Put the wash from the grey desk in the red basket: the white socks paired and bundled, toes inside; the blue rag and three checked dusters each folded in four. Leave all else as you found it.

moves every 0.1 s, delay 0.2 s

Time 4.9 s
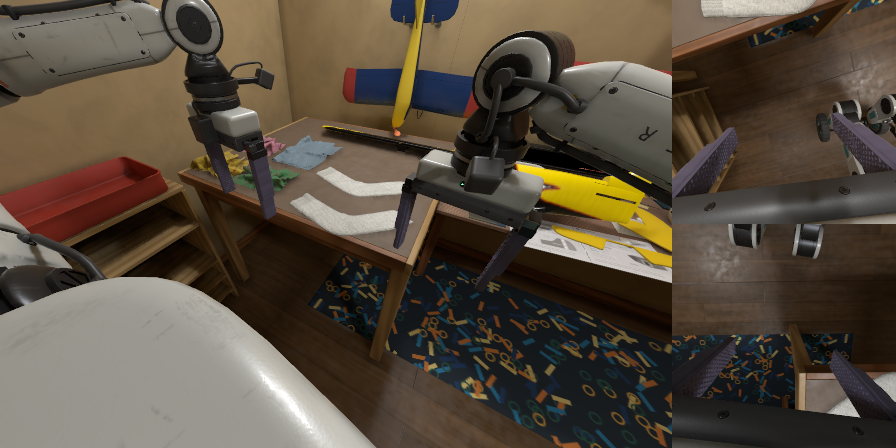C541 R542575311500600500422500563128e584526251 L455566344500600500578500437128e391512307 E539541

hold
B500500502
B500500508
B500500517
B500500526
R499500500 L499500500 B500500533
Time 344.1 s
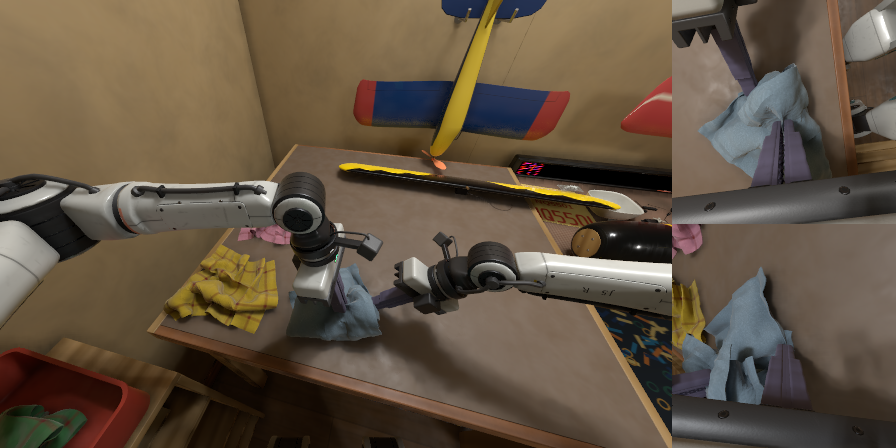C545 R520628309440579514577561482000e623551267 L502611301520598495477500403003e414547298 E500545

R506502509
R508502511500500500500
R509502513
R509502513
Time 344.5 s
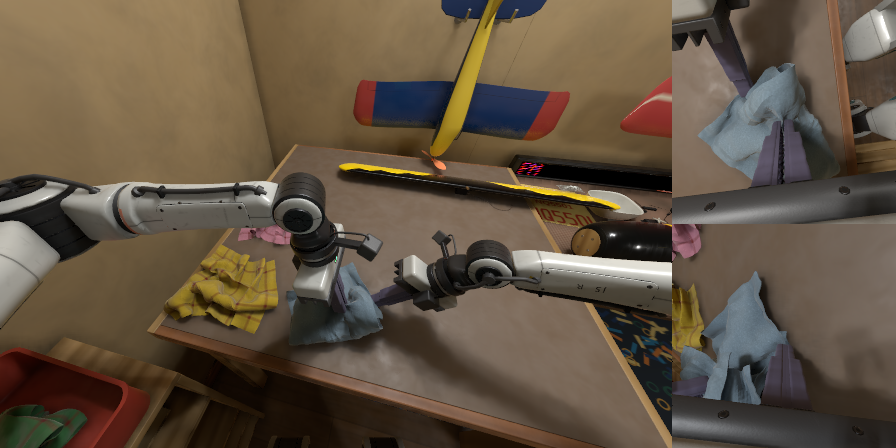C545 R522628313440579514576562482000e623551267 L502611301520598495477500403003e414547298 E500545

R509502512
R508502512
R507502510
R506502508
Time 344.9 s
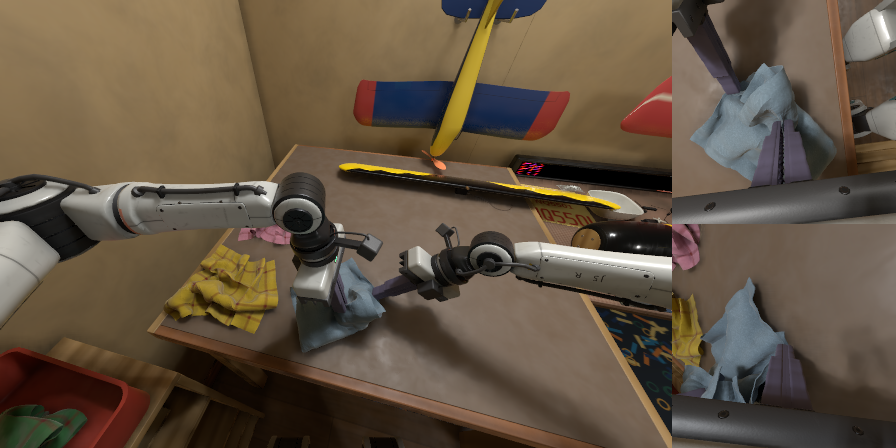C545 R525628318440578514576562482000e623551267 L502611301520598495477500403003e414547298 E500545

R504502504
hold
hold
hold
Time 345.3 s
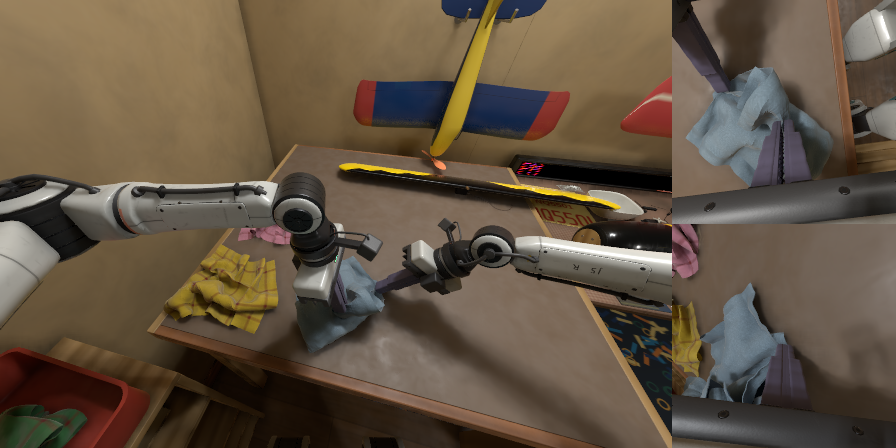C545 R526628320440578514576562482000e623551267 L502611301520598495477500403003e414547298 E500545

hold
R506495500500499500510
R509488500500497501509
R507487504500495502500
R504493508500492502514
R500496517500488503500
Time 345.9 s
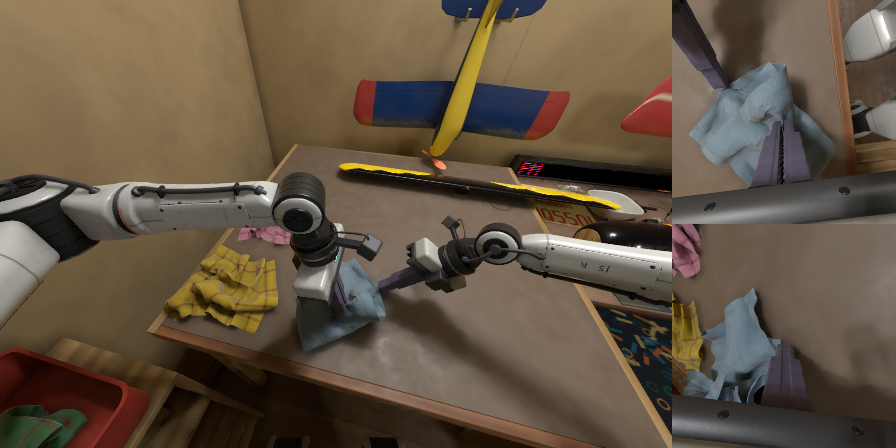C545 R529625321438578512576563484000e624550265 L502611301520598495477500403003e414547298 E500545

R499498526500484504512
R498498531500482505500
R496498530500482505518
R494498525501486503500
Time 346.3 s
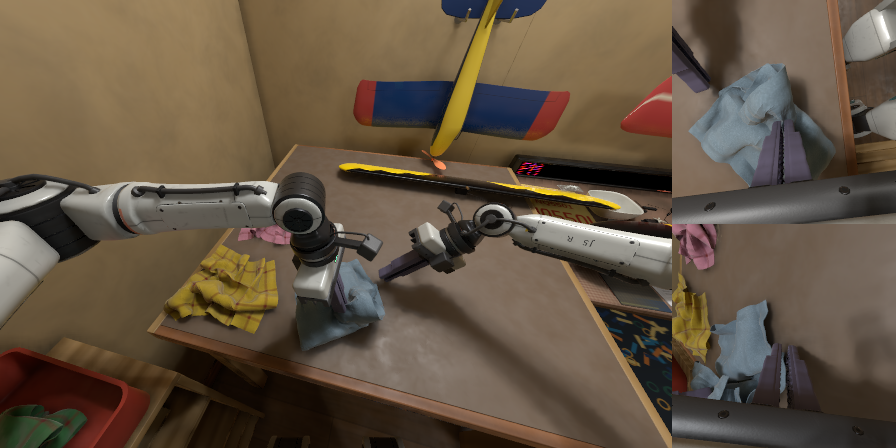C545 R529623330433574499574567500016e616554274 L502611301520598495477500403003e414546298 E500545

R492500519501490502500
R488503510500495501500
R485506502
R483507497
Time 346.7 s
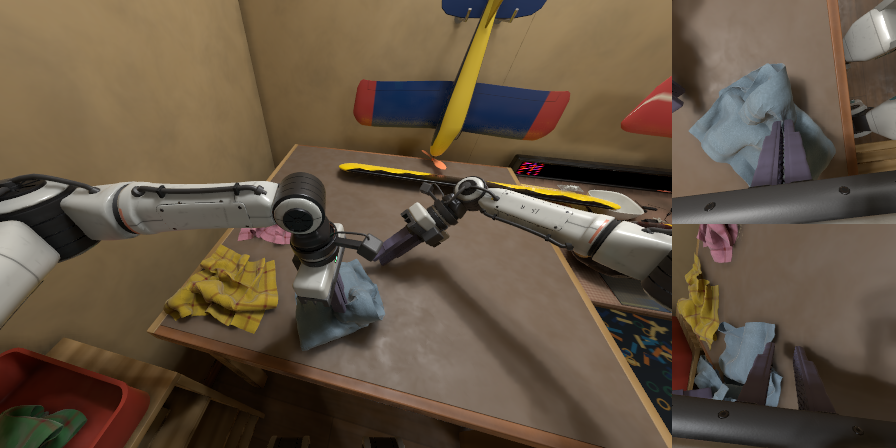C545 R526623339430570485569571514026e604558284 L502611301520598495477500403003e414546297 E500545

R482506495
R482504495e496499503
R482501496
R484500497
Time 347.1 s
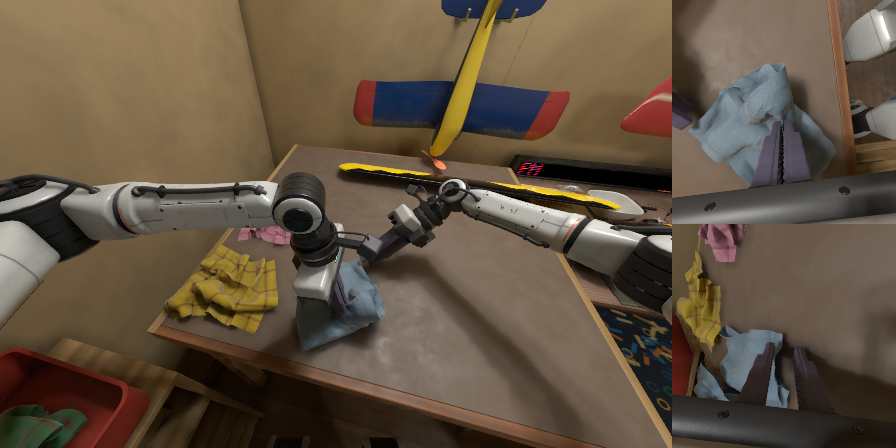C545 R518625338431571485569571514026e601559286 L502611301520598495477500403003e414547297 E500545

R488500498
R494500499
hold
hold
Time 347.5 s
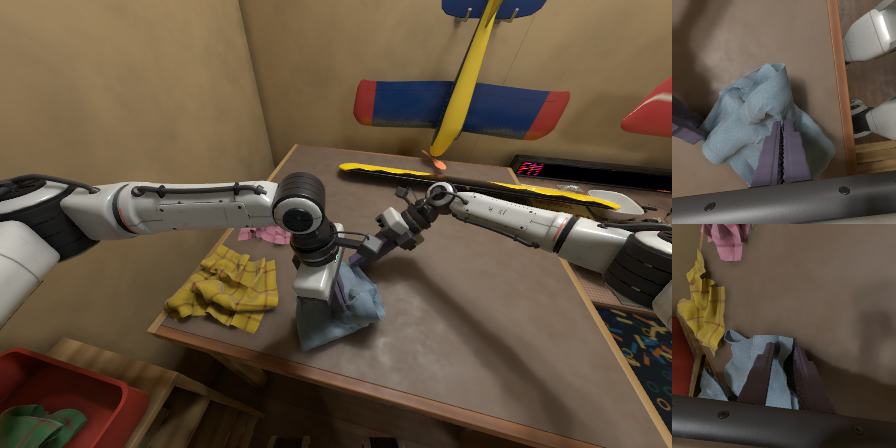C545 R512626337431571485569571514026e599558287 L502611301520598495477500403003e414546297 E500545

R500500500500500500491
hold
hold
hold
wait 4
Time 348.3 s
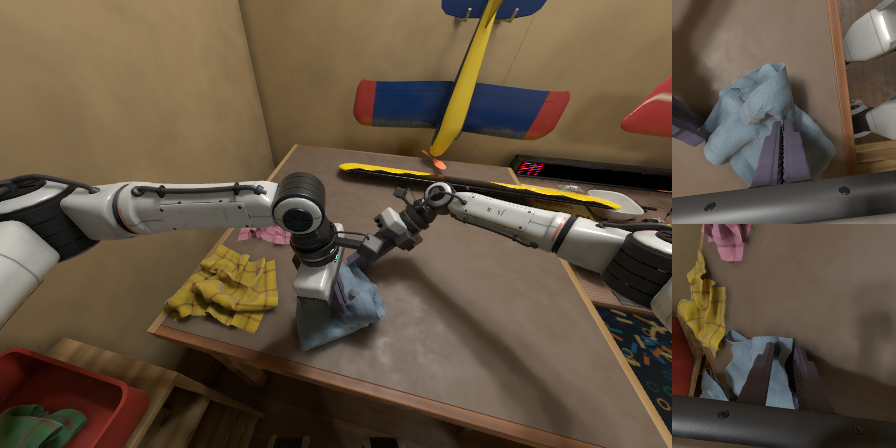C545 R512626337431571485569571514017e599558287 L502611301520598495477500403003e414546297 E500545

R500500500500500500492
hold
R500500500500500500492
hold
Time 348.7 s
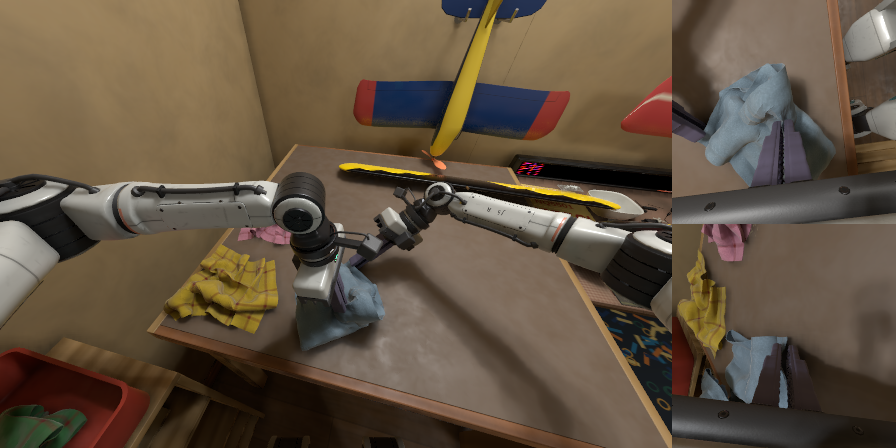C545 R512626337431571485569571514008e599558287 L502611301520598495477500403003e414546297 E500545

hold
hold
R503499498500502500500
R506498495500504500500
R509497492500506500500
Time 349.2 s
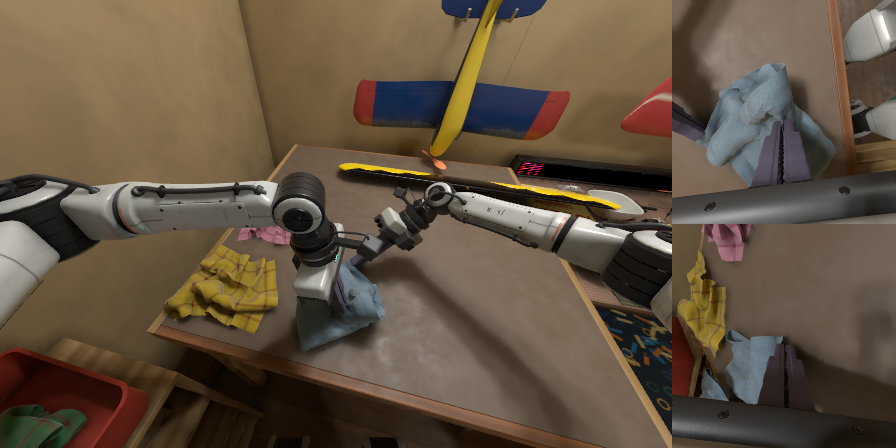C545 R512625336431571486570571513002e601558286 L502611301520598495477500403003e414546297 E500545

R510496491500507500500
R509497492500507500500
R507498493500505500500
R504499496
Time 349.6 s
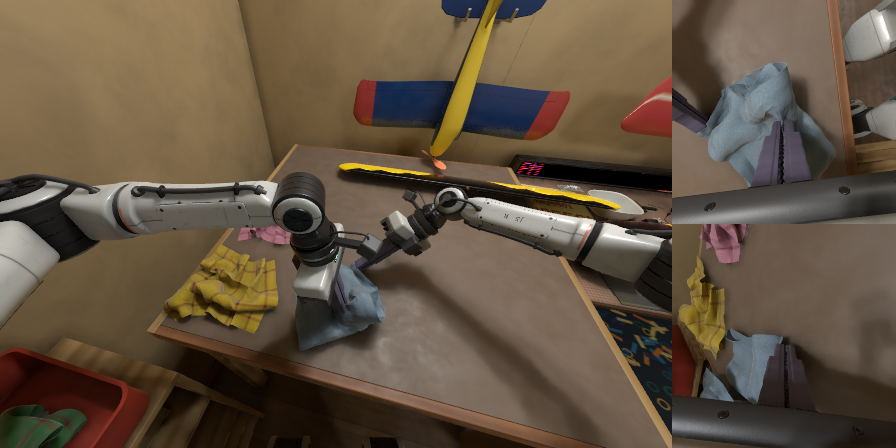C545 R516624333430571493571571507002e609556281 L502611301520598495477500403003e414547297 E500545

R501500499500501501500
R500500500
hold
hold
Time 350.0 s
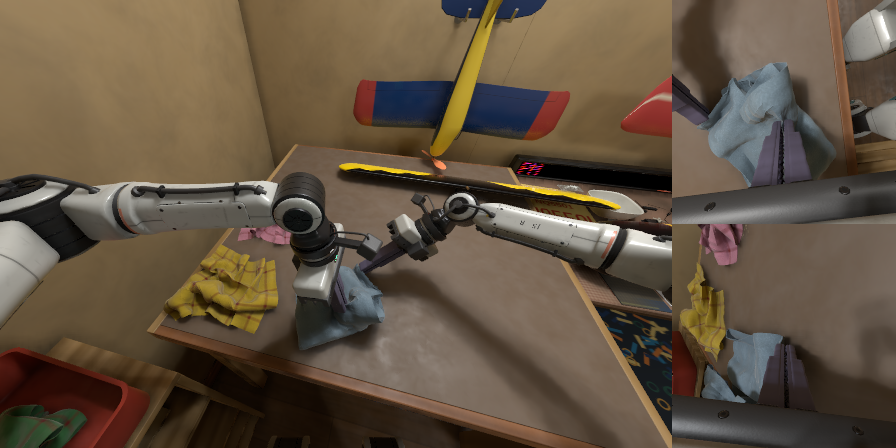C545 R517624332429570496570571505002e611556279 L502611301520598495477500403003e414547297 E500545

hold
R503501497500502499500
R506501494500504499500
R509501492500506500500
R511502491500507501500
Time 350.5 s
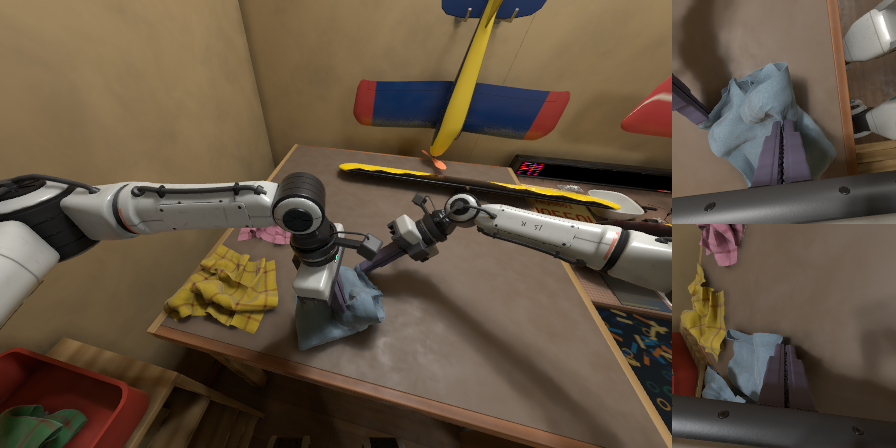C545 R518624330430571498571570503002e613555277 L502611301520598495477500403003e414546297 E500545

R512503490499508501500
R513503489499509500500
R512503489500508500500
R511502491500507500500
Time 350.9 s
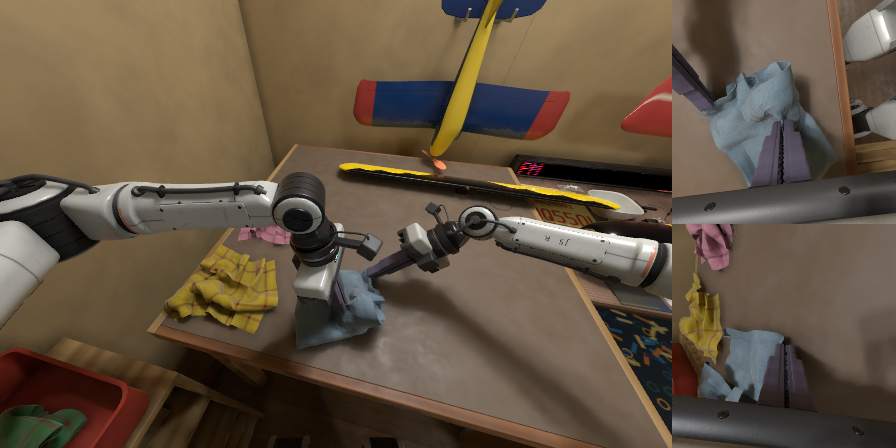C545 R523625327429570505570571495002e620554270 L502611301520598495477500403003e414547297 E500545

R510502492500506500500
R508502494500505500500
R504501497
R501500499
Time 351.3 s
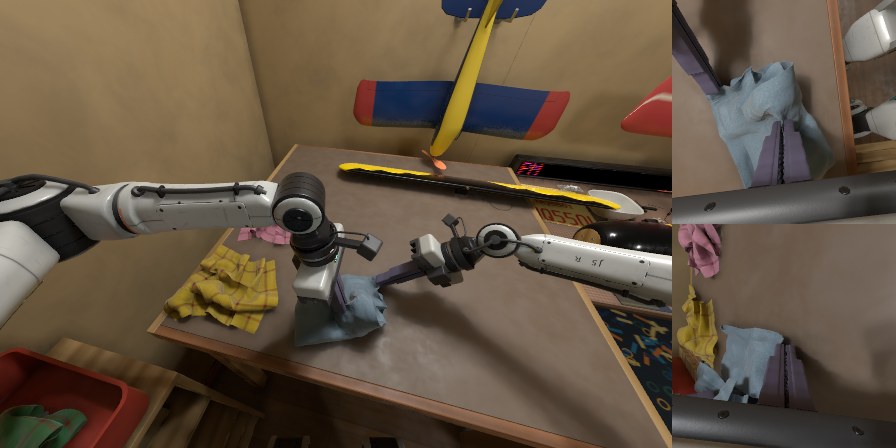C545 R528626323430570513569571488002e624552263 L502611301520598495477500403003e414547297 E500545

hold
R500500500
L501501501
R501500498 L501504504500499502500
R502501496 L500507509501497505500
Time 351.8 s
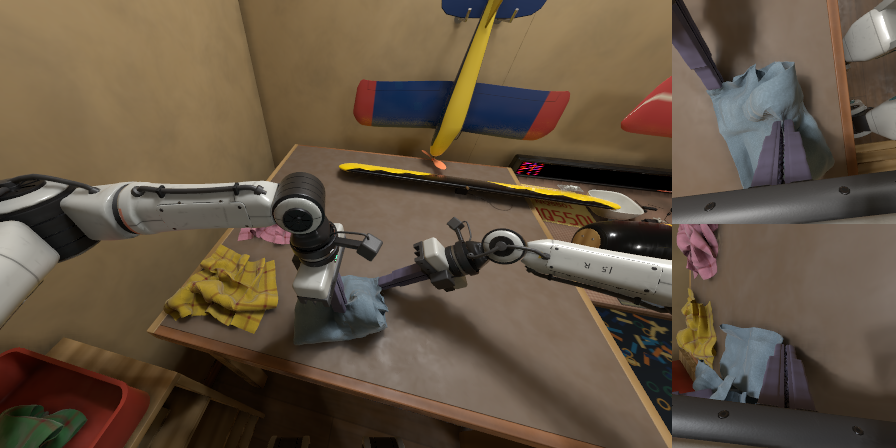C545 R528626322430570513569571487002e625552263 L502611301520598495477500403003e414547298 E500545

R502501494 L500510512502496506500
R502501495500499500500 L501511513502496506500e513498504
R502501497 L500512513501497505500e514497504
R501501498499499500500 L500513513501497504500
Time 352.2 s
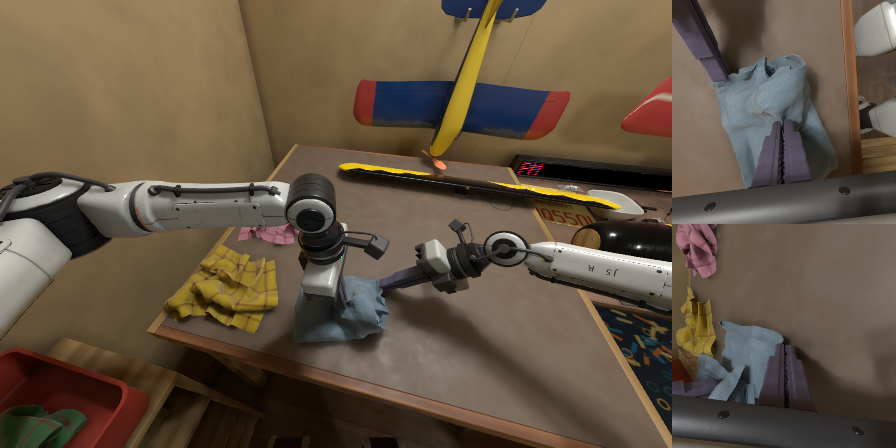C545 R529626320430570513569571487002e626552262 L502615305514599497481500402003e419546299 E500545

R501500498 L500514512501496504500
R501500500500499500500 L500513512501496504500
R500500500 L500511510500497504500
R500500499500499500500 L500509507500498503500
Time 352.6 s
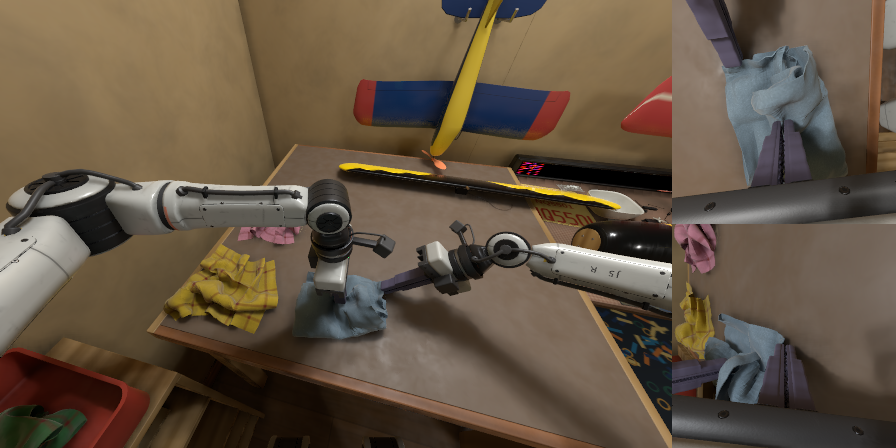C545 R529626319430571512569571488001e626552261 L502621311507600499487500401003e425547300 E500545

L500505504
hold
hold
hold
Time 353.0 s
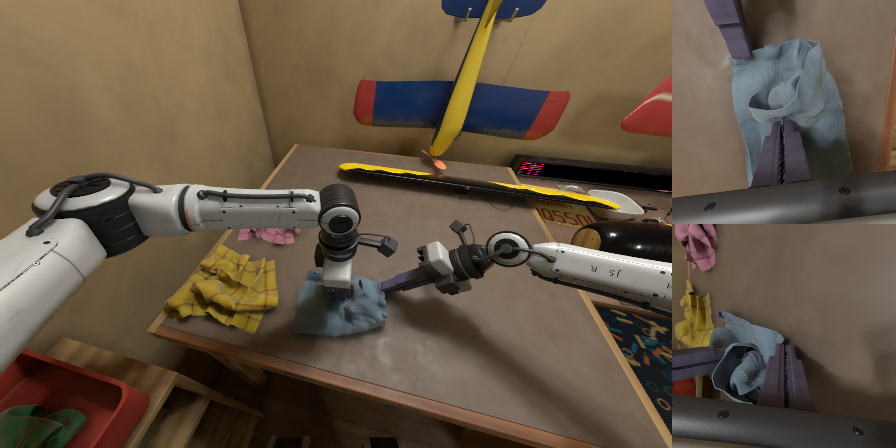C545 R529626319430571511570571489002e626552261 L502624313503600499489500401003e427548301 E500545

L500503500
L500506500500500501500
L500509500500500502500
L500510500500500502500
L500509500
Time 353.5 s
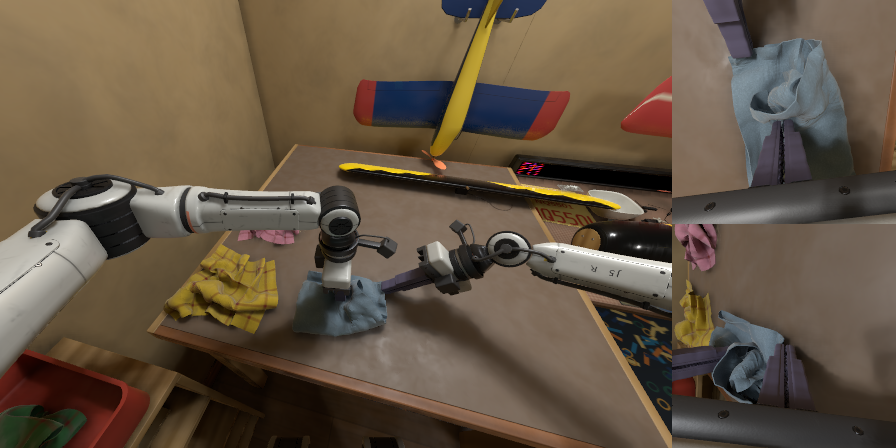C545 R529626319430571511570571489002e626552261 L502626313502600500489500401003e428549301 E500545

L500507500500500501510
L500506502500500501507
R500501501 L500506505500500501517
L501503506
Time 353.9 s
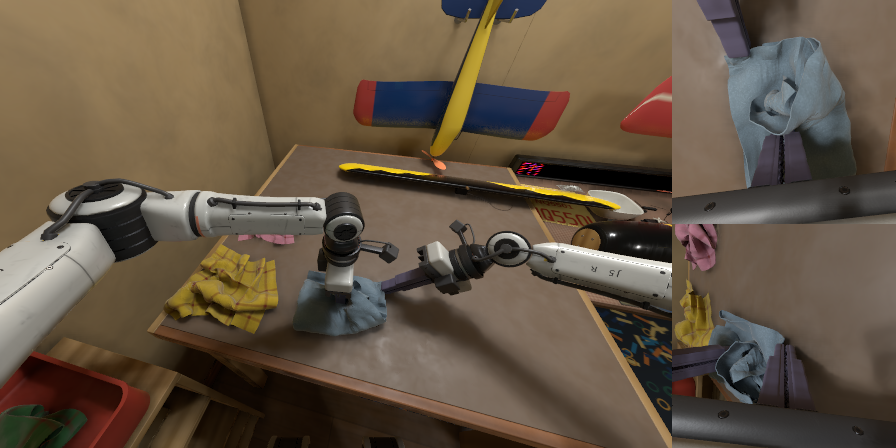C545 R530626319430571511570571489002e626552262 L503628314500600500489500401007e430550301 E500545

L500501506499500500516
L500502507
L501501506500500500526
L501501504500500500500
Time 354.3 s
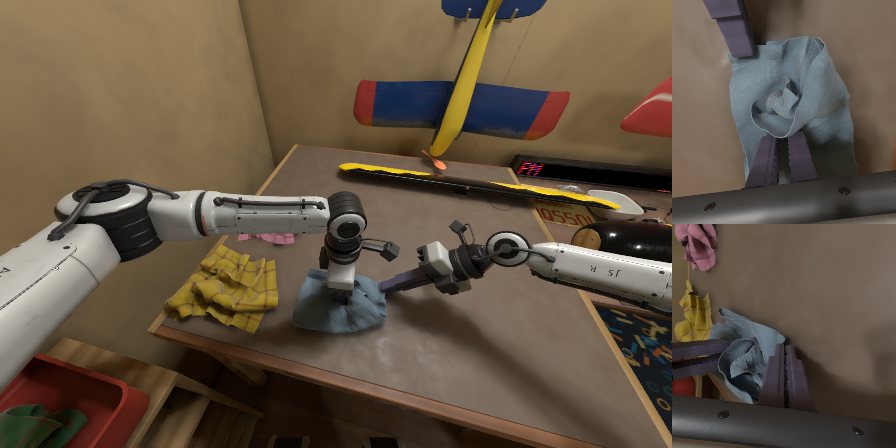C545 R529626319430571511570571489002e626552262 L503629316500600498489498401029e431550301 E500545

L500501503
L500501502
hold
hold
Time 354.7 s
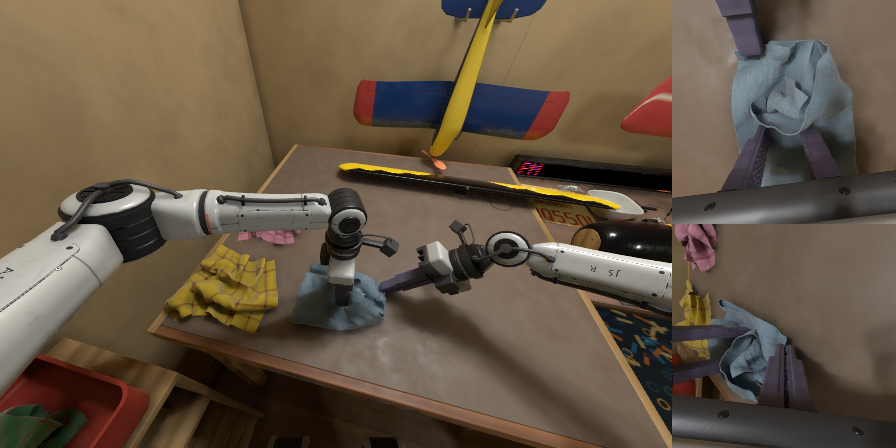C545 R529626319430571511570571489002e626552262 L503629317500600498489498401040e431550301 E500545

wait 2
L499494501
L499487501
L499480501501500500500
L497477500
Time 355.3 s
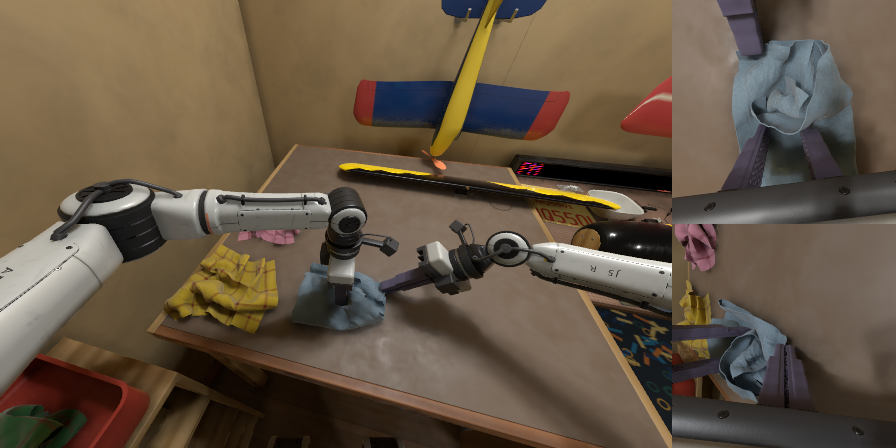C545 R529626319430571511570571489002e626552262 L503626318500600499489499401040e431549301 E500545

L495476500501499499500
L492476500
L483475501500499497500e477486497
L475475501499498495500e464485493
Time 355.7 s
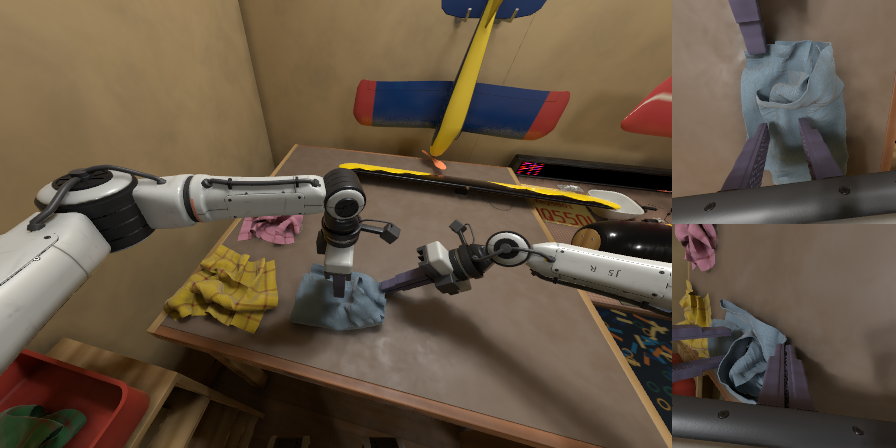C545 R529626319430571511570571489002e626552262 L500616318501600500490500401040e427544301 E500545

L468475501499498494500e459491489
L466476501499498494500e456493485
L469480501499498494500
L476485501499498496500
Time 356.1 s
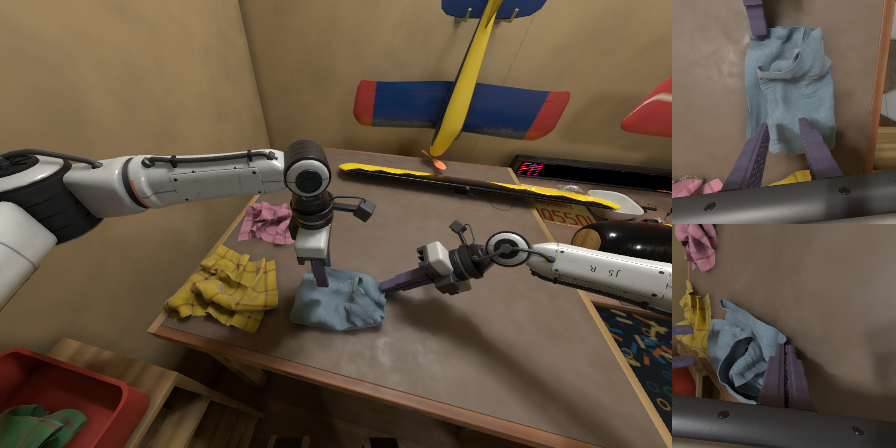C545 R529627319430571511570571489002e626553262 L489606318508600500492501400040e409539296 E500545

L486492500499499498500
hold
L500500500
hold
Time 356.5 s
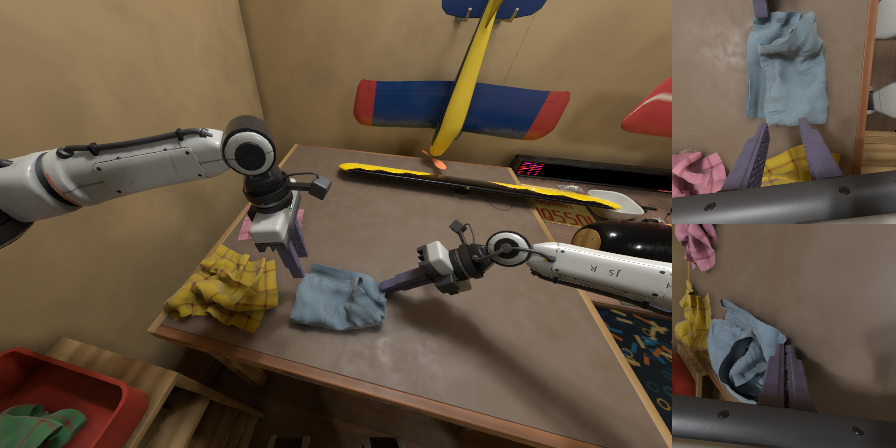C545 R529626319430571511570571489002e626552262 L480600319514599499494500400040e401538292 E500545

hold
R500500500500500500510 L506509498500501499503
R500500500500500500509 L512518496500502498504
L515524493500504497500
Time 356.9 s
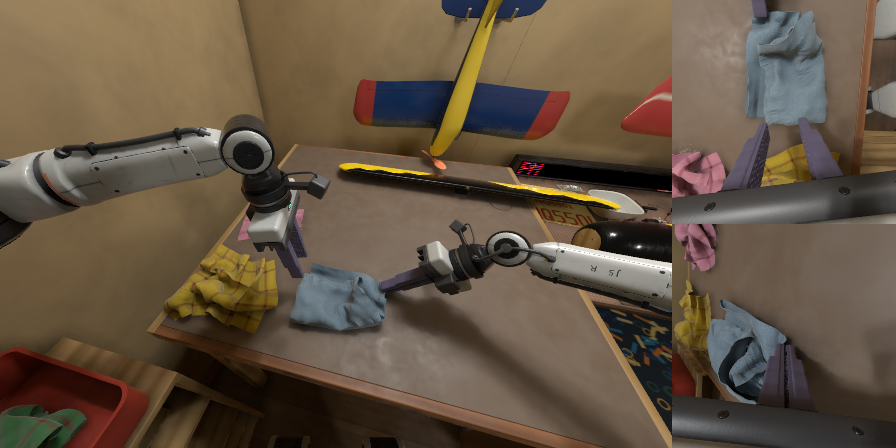C545 R529626319430571511570571489002e626552262 L482602318515599499494500400040e402539293 E500545

R501499500500500500510 L517526493500504496506
R501499499 L517527493500503496500
R503498499500501499507 L515526495500503496500
R509494497500502498500 L512524496500502497500
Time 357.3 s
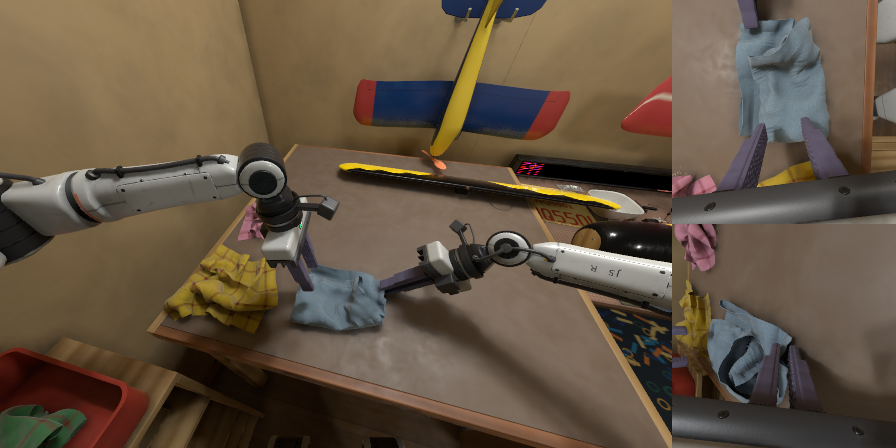C545 R530626319430571511570571489011e626552261 L488611316519598498489500401046e404546294 E500545

R515489496499502497503 L509522496499501497500
R517487495499502496500 L506518497
R515488494499502496500 L503514499500501499500
R512489492499502495500 L502511499
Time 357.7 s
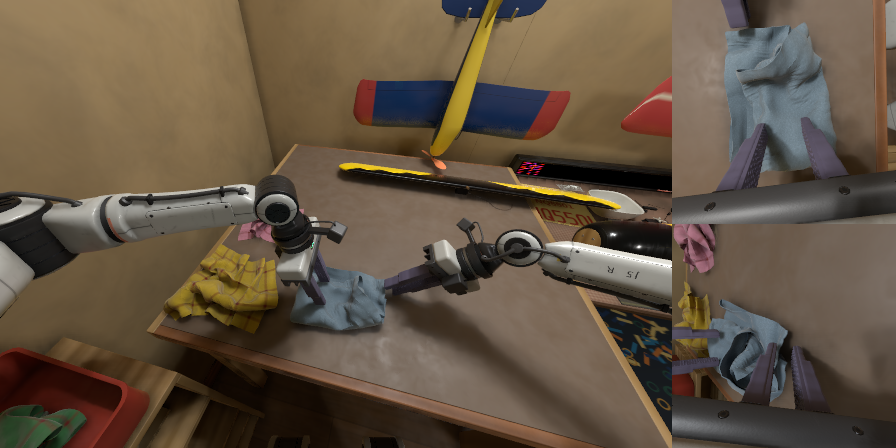C545 R534623318433573513572568486021e629548257 L493622314523597496486499401046e406552293 E500545

R510489491499502495500 L501509500
R507490490499501495500 L500507500e500500500
R506492490499501495503 L500506500
R505493491499501496500 L501505500
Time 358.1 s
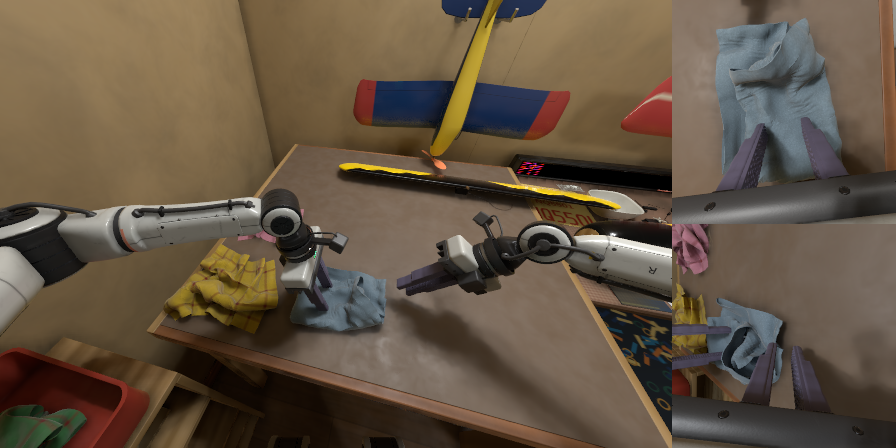C545 R540617314439578514576563483021e631544253 L493627313524597496485500401046e406554293 E500545

R504494493499501497500 L500504500
R502497496499500498500 L500502500
R500499499
hold
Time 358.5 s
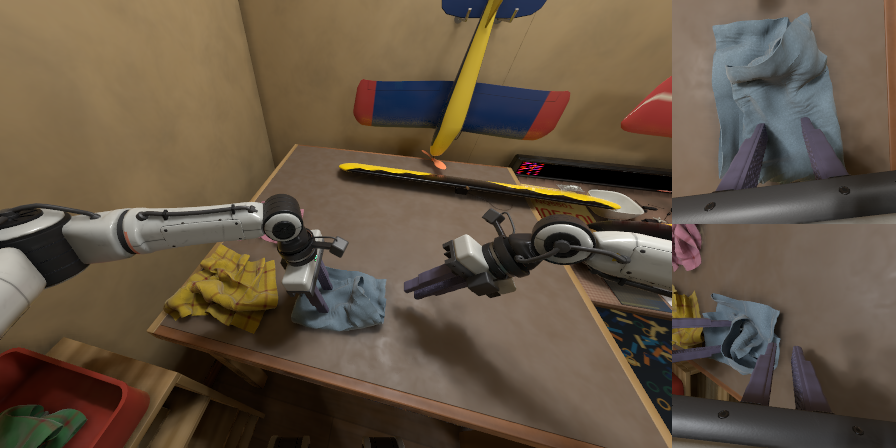C545 R542615311444582513580557481024e632543251 L493628314524597496485500401046e407554293 E500545

hold
hold
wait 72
R489491501500500499493
R478481502500500498486e492494519
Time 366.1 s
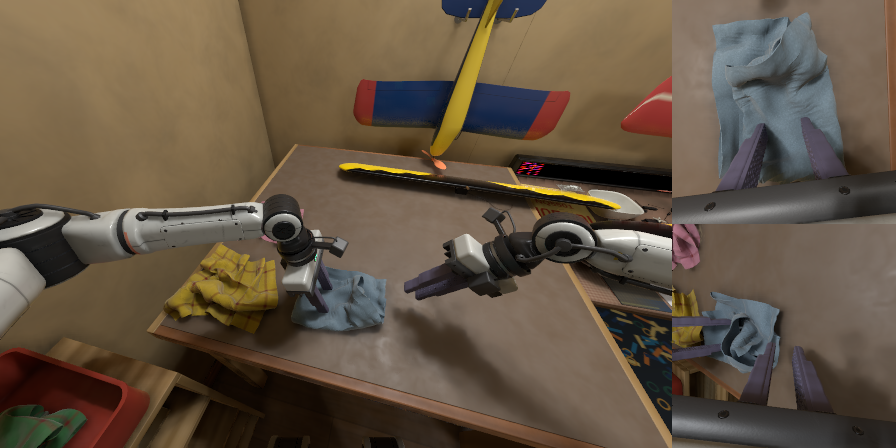C545 R542615311444582513580557481024e632543251 L493628314524597496485500401046e407554293 E500545

R470477504499500498500e487492528
R465478504499500498492e485490532
R465486505e483495531
R466494505
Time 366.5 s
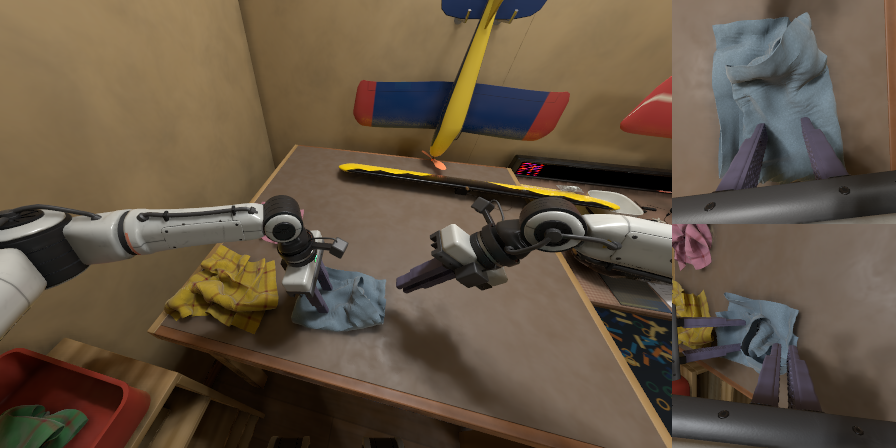C545 R529606312446584512581555481005e627540262 L493629314523597496485500401046e407554293 E500545

R465500505
R465504505500500500495
R468506505
R473507505
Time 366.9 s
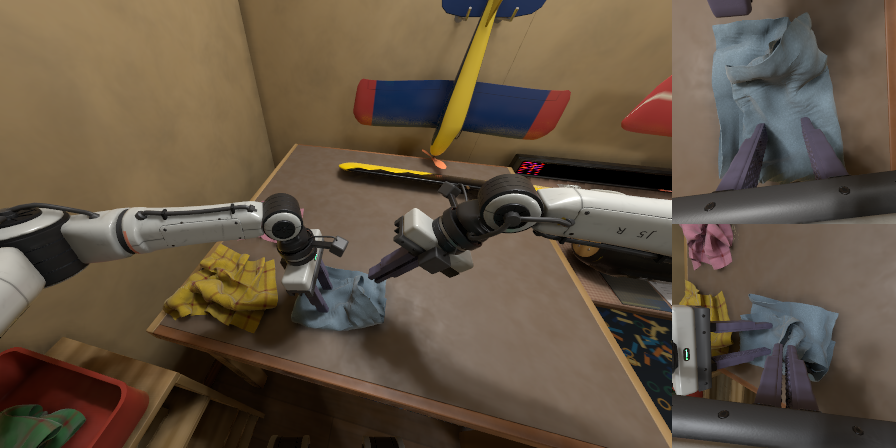C545 R514604314447584512582554481000e617540276 L493628314523597496485500401046e407554293 E500545

R481510504
R487513502
R491517502
R493520502
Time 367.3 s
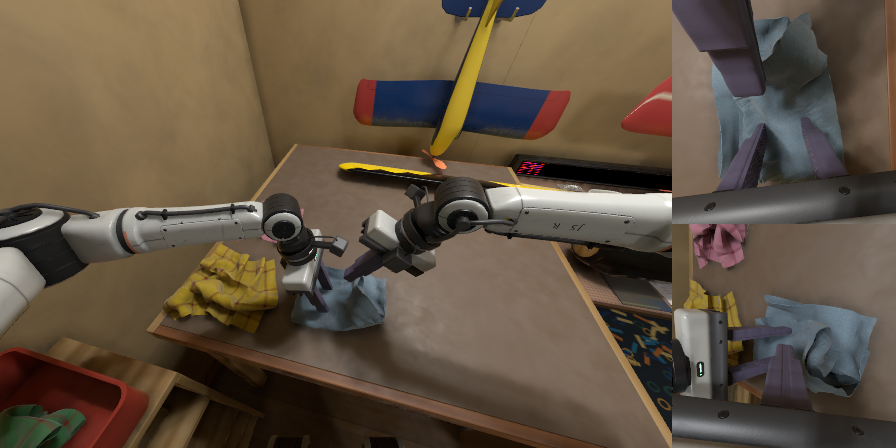C545 R504609316447584512582554481000e610542283 L494628314523597496485500401046e407554293 E500545

R496521501e495507503
R498521501
R500520500
R501519500
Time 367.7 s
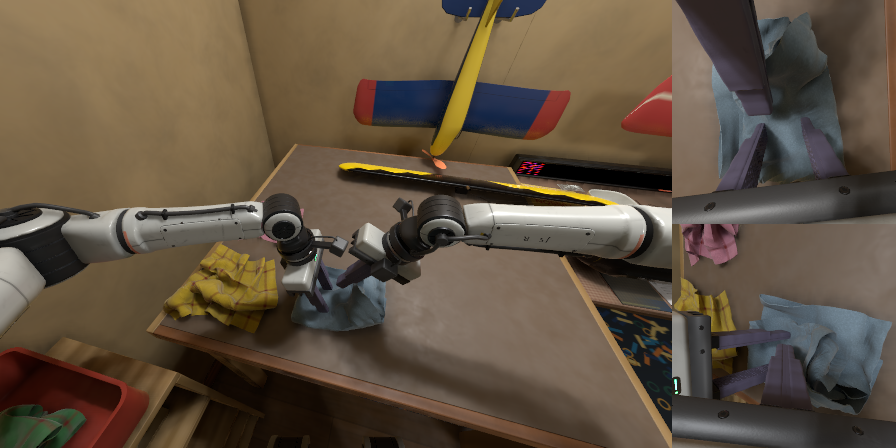C545 R502617317447584512582554481000e607546284 L493628314523597496485500401046e407554293 E500545

R501516500
R502513500
R506508499
R512503499
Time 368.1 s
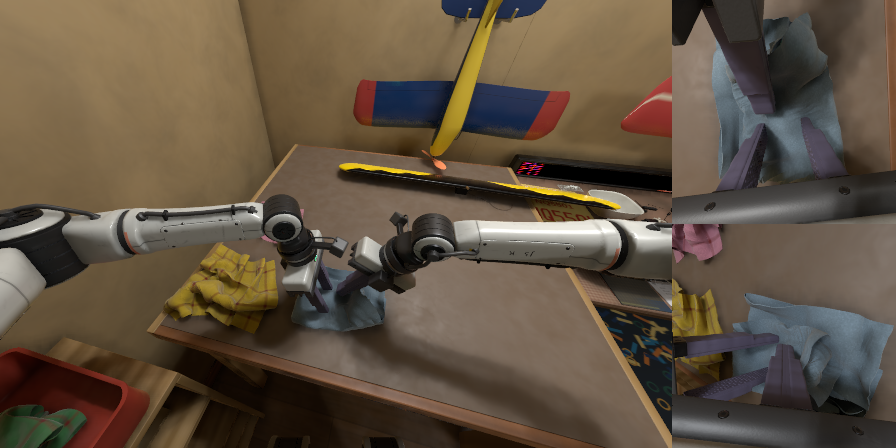C545 R503626316447584512582554481000e607550284 L494629314523597496485500401046e407554293 E500545

R516500499
R519500499
R520501498
R521501498
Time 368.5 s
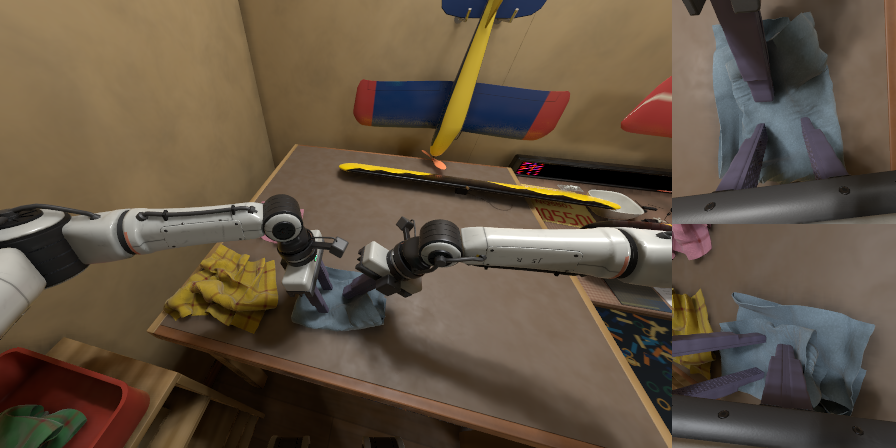C545 R508626316447584512582554481000e612550280 L494629314524597496485500401046e407554293 E500545

R521501499e513494488
R520501500
R520501500
R520501500
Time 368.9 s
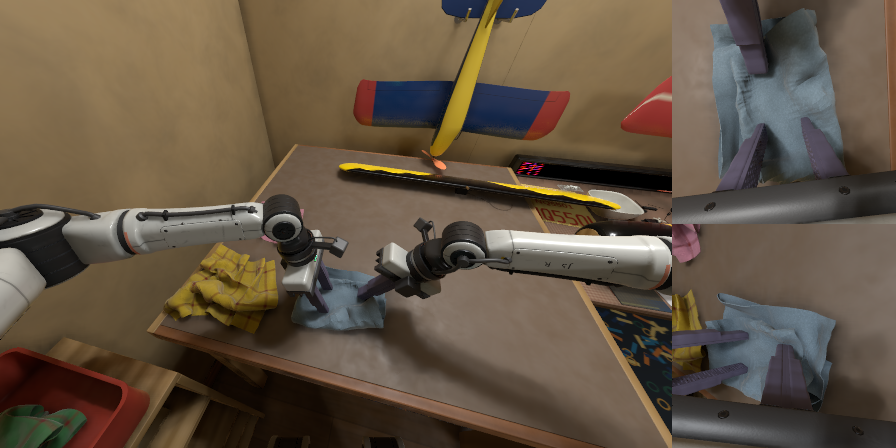C545 R517627315447584512582555481000e618548274 L494628314524597496485500401046e407554293 E500545

R518500500
R513500501
R507500501
hold
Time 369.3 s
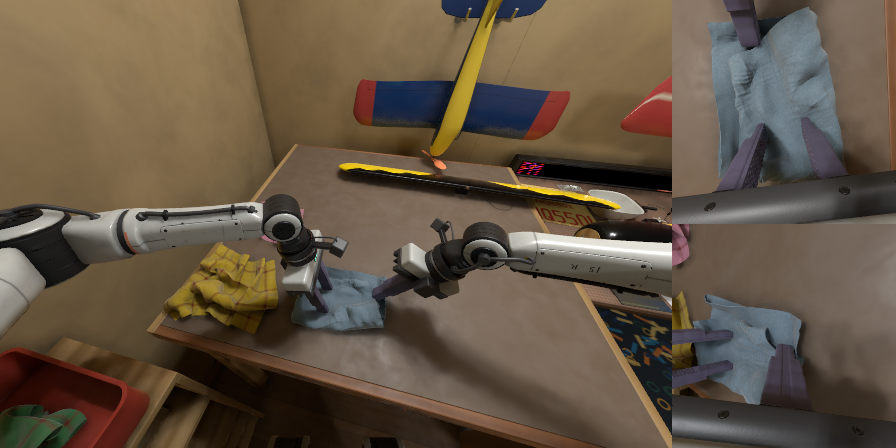C545 R526627315447584512582554481000e622547269 L494628314524597496485500401046e407554293 E500545

hold
R500500500
R501500500500500501510
R506497497501500503500
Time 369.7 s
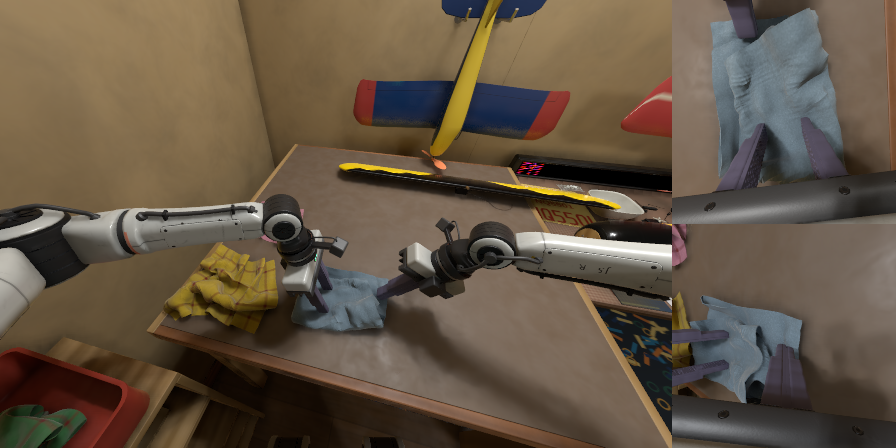C545 R526627315447584512582554481000e622547268 L494628314524597496485500401046e407554293 E500545

R511493494502500506520
R514492491502500510500
R513492489502500512532
R508493486503500514500
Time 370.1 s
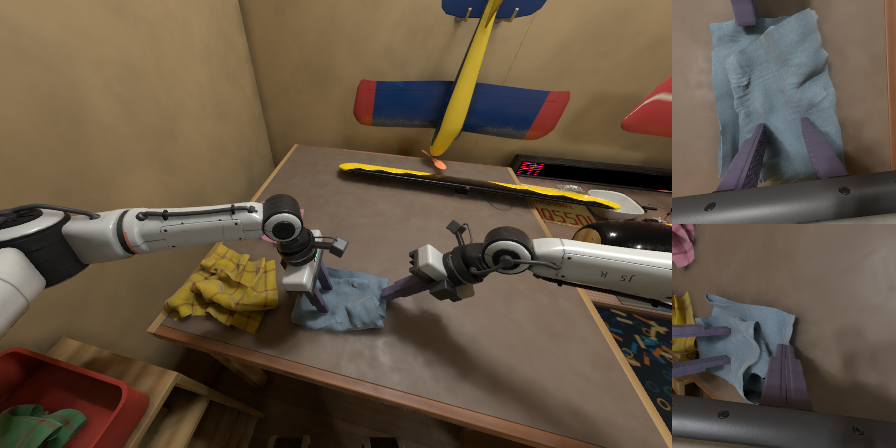C545 R531624313440578514576562482020e628547260 L494628314524597496485500401046e407554293 E500545

R503495484503500515512
R501497484503500515500
R500497486503500513500
R500499492502500507500
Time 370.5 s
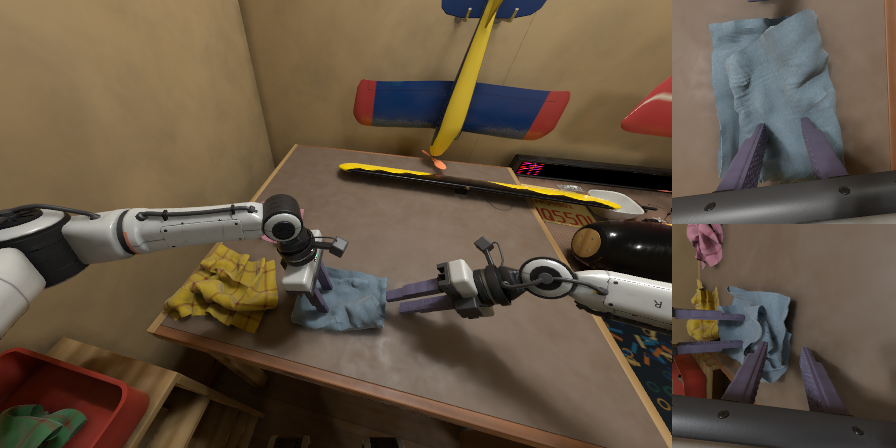C545 R533622306423561518559579485044e633549246 L494628314524597496485500401046e407554293 E500545

hold
R499500499
hold
R500500501500499500490 L500499500
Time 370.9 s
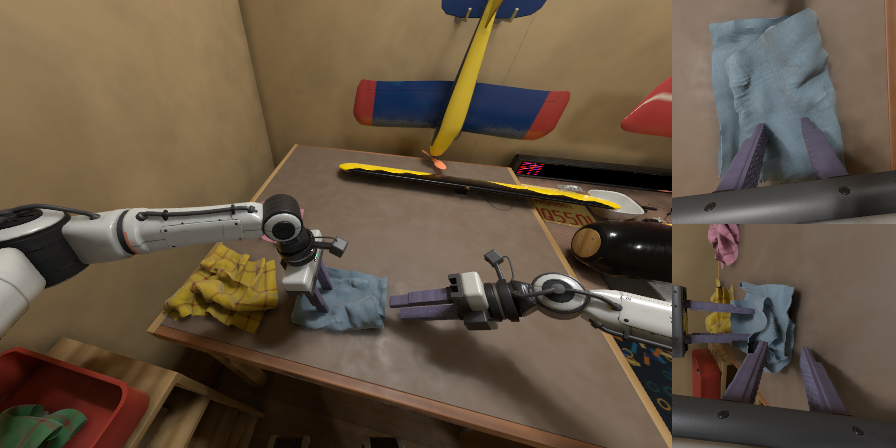C545 R533622304421558519556582486044e634549243 L494628314524597496485500401046e407554293 E500545

R501498507499499495500 L499492500
R502497514498500490479 L498484500
R503496519497500487500 L498478501
R504496520496500486488 L498476501
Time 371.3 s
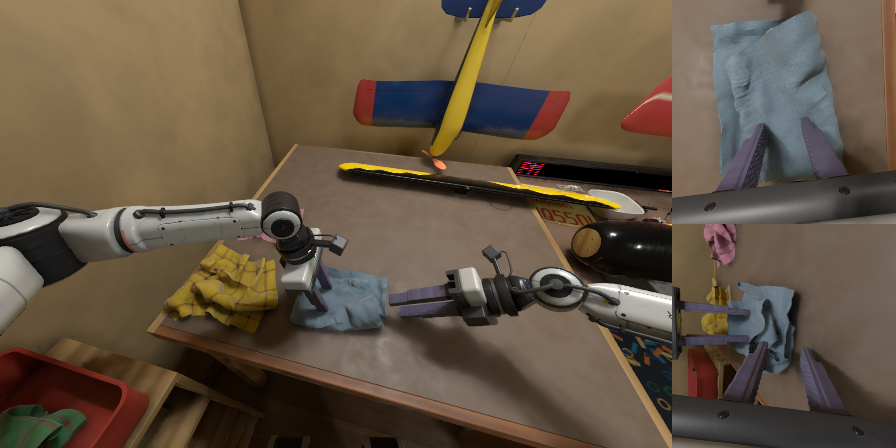C545 R533621307425563518562577486030e633548247 L493625313524597496485500401046e406553293 E500545

R502497518497500489500e492492523 L497482501500499500500
R500499513498501492497 L495488502499498500500
R498500510499501493500 L495492503498495501500
R497501509499500493497 L494493504498492502497
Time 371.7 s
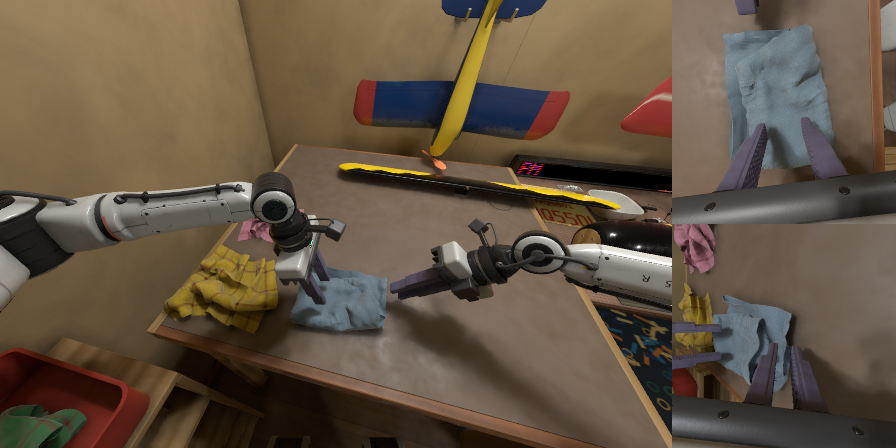C545 R534620315438577514575564482015e629546256 L491617314524597496488499401046e404549293 E500545

R496501509499500494500 L493494504497490502500
R495501509499500495500 L492494505496488503500
R494501508499500495500 L492495506495486503500
R494500508499500495496 L493496506495484503500
